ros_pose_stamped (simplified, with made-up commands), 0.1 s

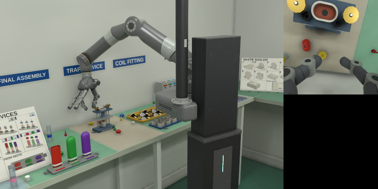R 592 364 933, -15 3 -99, -37 93 8, 38, tips 0 -31 175, 30 125 157, 0 30 178, -30 123 158. Base. Camera -1099 910 1434, 86 -46 -24, -48 -88 -3
pose: {position: {x: 0.5918, y: 0.3637, z: 0.9330}, orientation: {x: 0.189, y: -0.979, z: -0.027, w: 0.069}}
gripper: {position: 0.0376}
thumb: {thumb_x: 0.0000, thumb_y: -0.0313, thumb_z: 0.1754}
index: {index_x: 0.0303, index_y: 0.1245, index_z: 0.1572}
middle: {middle_x: 0.0000, middle_y: 0.0297, middle_z: 0.1781}
ring: {ring_x: -0.0303, ring_y: 0.1234, ring_z: 0.1582}
base: {forward: 0.0000, left: 0.0000, turn_left: 0.000}

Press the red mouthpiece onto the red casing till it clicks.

pose: {position: {x: 0.6026, y: 0.3245, z: 0.9058}, orientation: {x: 0.159, y: -0.984, z: -0.029, w: 0.068}}
gripper: {position: 0.0377}
thumb: {thumb_x: 0.0000, thumb_y: -0.0320, thumb_z: 0.1753}
index: {index_x: 0.0303, index_y: 0.1240, index_z: 0.1576}
middle: {middle_x: 0.0000, middle_y: 0.0295, middle_z: 0.1782}
ring: {ring_x: -0.0303, ring_y: 0.1258, ring_z: 0.1565}
